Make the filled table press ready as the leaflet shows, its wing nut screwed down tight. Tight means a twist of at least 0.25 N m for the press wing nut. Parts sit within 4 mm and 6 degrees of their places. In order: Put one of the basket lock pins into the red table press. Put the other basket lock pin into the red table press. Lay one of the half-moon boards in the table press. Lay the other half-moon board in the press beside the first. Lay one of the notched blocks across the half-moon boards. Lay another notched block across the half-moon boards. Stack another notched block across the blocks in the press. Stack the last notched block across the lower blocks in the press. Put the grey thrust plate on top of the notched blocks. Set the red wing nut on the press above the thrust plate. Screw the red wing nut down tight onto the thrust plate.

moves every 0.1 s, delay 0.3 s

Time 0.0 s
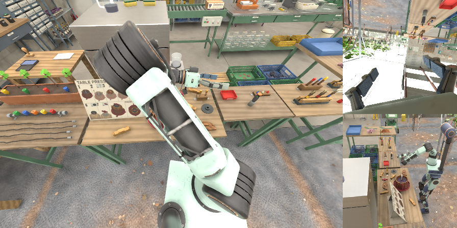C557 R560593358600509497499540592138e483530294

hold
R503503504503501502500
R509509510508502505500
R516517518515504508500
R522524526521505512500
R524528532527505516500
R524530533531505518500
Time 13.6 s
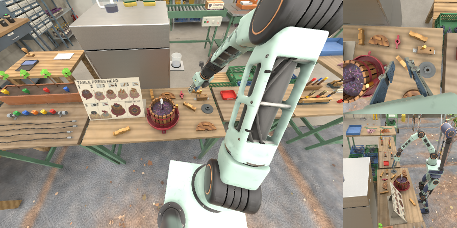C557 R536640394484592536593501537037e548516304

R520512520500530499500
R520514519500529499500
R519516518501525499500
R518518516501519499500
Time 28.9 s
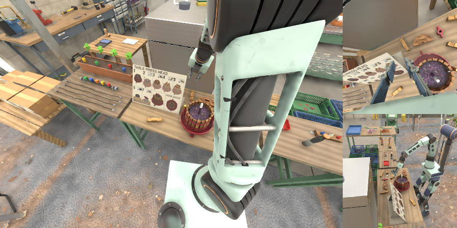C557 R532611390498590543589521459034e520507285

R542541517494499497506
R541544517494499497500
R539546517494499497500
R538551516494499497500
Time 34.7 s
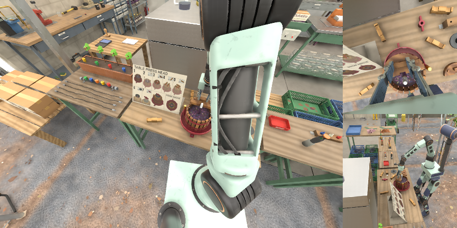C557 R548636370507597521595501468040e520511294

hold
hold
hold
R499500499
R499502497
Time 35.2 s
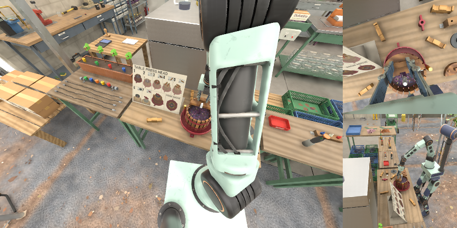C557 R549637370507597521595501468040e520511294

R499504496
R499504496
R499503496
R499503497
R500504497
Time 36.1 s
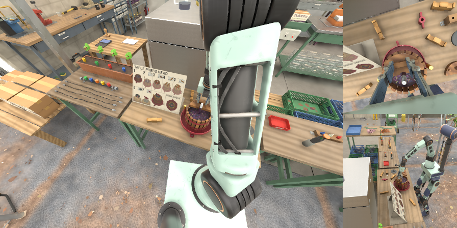C557 R548640368507597521595501468040e521511294

R500506500
R500505500
R500505500
R500505500
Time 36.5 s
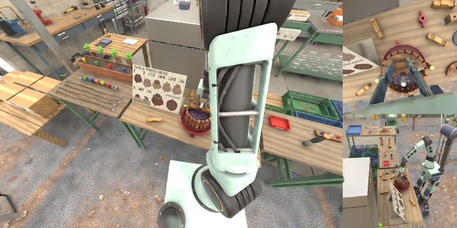C557 R548643367507597521595500468040e521512295

R500506500
R500506500
R500505500
R500505500
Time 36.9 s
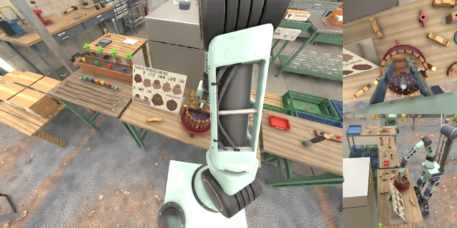C557 R548646367507597521595501468040e521513298

R500505500
R500505500
R500505499
hold
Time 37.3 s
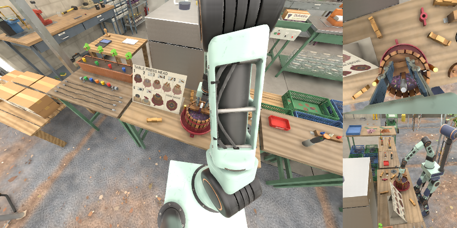C557 R548648367507597521595501468040e521514299

R500501500
hold
hold
R500501500500500500514
hold
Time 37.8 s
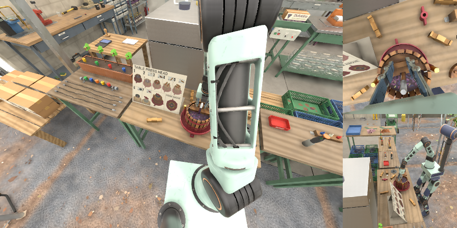C557 R548649367507597521595501468040e522514300

hold
hold
hold
hold
R499499501
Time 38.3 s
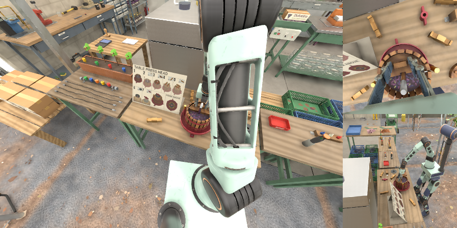C557 R548649367507597521595501468054e522514300

R500497501
R501490499500502500500
R504480497499505500500
R510477493498511501500
R519481488498521501500
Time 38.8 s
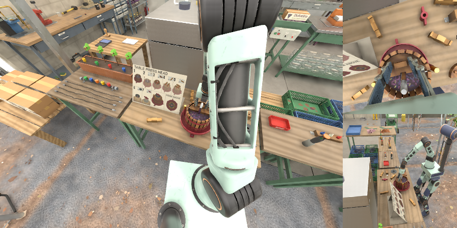C557 R548648367507597521594500467054e521513299

R528487484497529502503
R533492483496533503500
R536497482496535504500e496508512
R536500479496535504500
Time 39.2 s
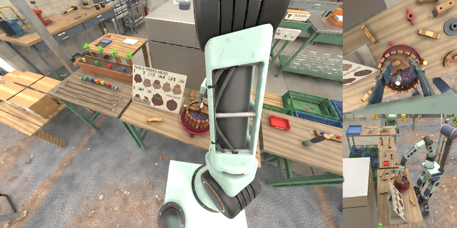C557 R556639363510598516581501442056e519511295

R534501477497535504500
R532503477498535504500
R531505476499535504500
R530506475499534504500
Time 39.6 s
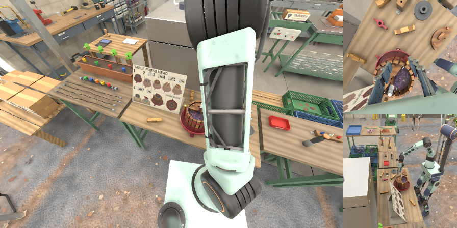C557 R569638355510599506546501411057e518514298

R529507474500533505503
R528508473500533505500
R527510472501534504500e516509514
R525512472502535504500
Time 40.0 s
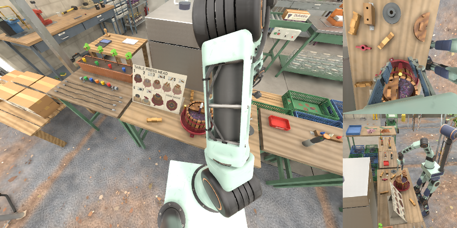C557 R583641345504600500496500400057e523517304

R524513471502535504500
R522515471503534504500
R520518471503534503500
R519520471504535502500
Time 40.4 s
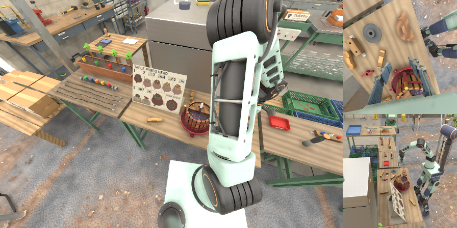C557 R594645333497600502447500415060e531520310

R517522473504534502500e526510509
R515525473504535502500e527513510
R512527478505535501500e526513508
R509528482505535500500e523513507
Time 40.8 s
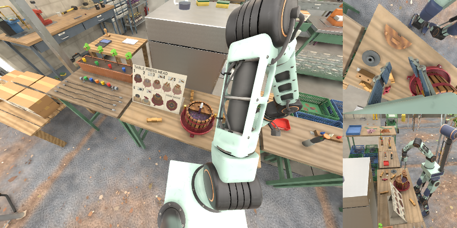C557 R604655320495599511409500459060e545524315

R507526486504532499500e520513507
R506524489504529499500e516514508
R504519491503523499500e512512507
R502511495502514499500
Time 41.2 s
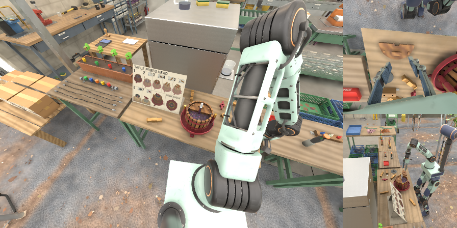C557 R608665313500598518400499504060e554529318

R500504499501506499500
R500501500
hold
hold
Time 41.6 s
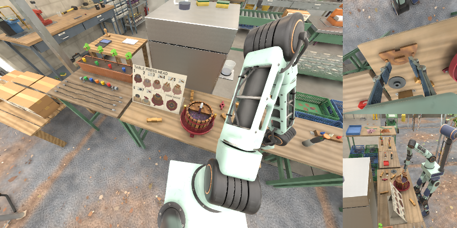C557 R610672310507597521406499533060e559534320

R500504501500500500500
R500508503500501500500
R500515505
R501519506500501500500
R501516505
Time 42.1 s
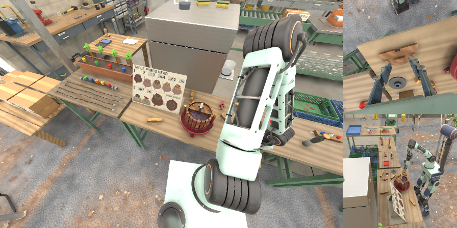C557 R610673310507597521406500533060e560534321

R500510502
hold
R500501500
hold
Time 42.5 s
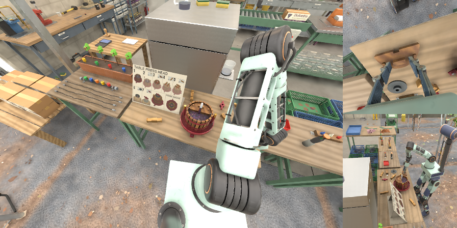C557 R610680312507598521406500535060e562540324

R501500500500500500460
R501500500500500500460
R500500500500500500460
R500500500500500500460
R500500500500500500490
